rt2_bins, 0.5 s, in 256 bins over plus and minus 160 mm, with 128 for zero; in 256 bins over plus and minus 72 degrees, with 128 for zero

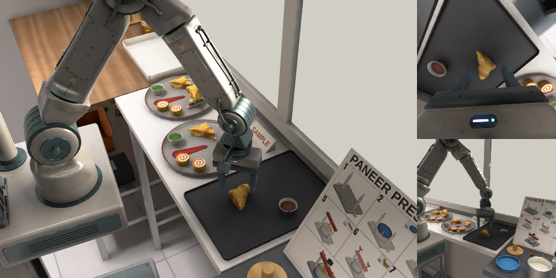R 456 -146 923, 1 1 -100, -78 63 0, 67. Base. Camera 136 -875 1768, 24 72 -65, 93 -36 -5

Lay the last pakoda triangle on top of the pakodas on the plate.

0 127 124 115 128 128 127 106 128 128 128
